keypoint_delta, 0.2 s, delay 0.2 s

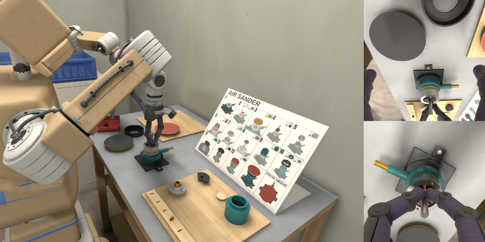R -82 424 757, 0 100 0, -53 0 -85, 0, tips 0 -7 146, 0 8 146. L -210 388 917, 19 94 -28, 83 0 55, 126, tips 0 75 146, 0 -74 147. Base. Camera 524, 2 41 91, 100 -5 0

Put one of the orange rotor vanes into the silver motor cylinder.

R500503500502499504498499496t500505498i500492496 Lt500500500i500500500 B500500500
